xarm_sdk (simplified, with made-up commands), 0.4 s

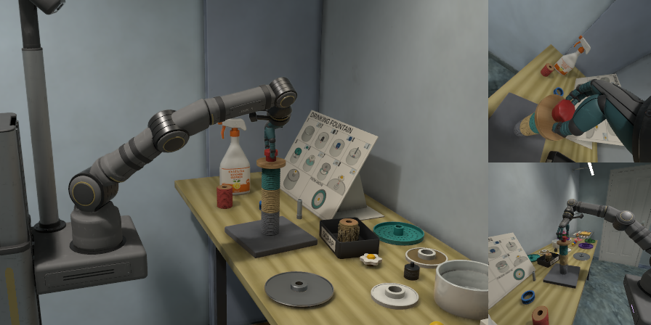R 559 -7 273, 1 -1 -100, 22 97 0, 47, tips 13 10 105, 18 69 106, 3 69 105. Base. Camera -48 -1522 722, 31 91 -28, 94 -33 0
arm.set_servo_cartesian([558.8, -7.0, 272.7, -179.7, 0.4, 167.0])
arm.set_gripper_position(494)
arm.move_thumb(12.8, 9.5, 104.6)
arm.move_index(17.6, 69.3, 105.7)
arm.move_middle(3.1, 68.7, 105.1)
base.move(0.0, 0.0, 0.0)

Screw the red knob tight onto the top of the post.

arm.set_servo_cartesian([559.0, -6.3, 272.7, -179.7, 0.4, 157.9])
arm.set_gripper_position(197)
arm.move_thumb(12.9, 20.4, 104.6)
arm.move_index(17.6, 56.9, 105.7)
arm.move_middle(3.1, 57.6, 105.2)
base.move(0.1, 0.0, 0.0)
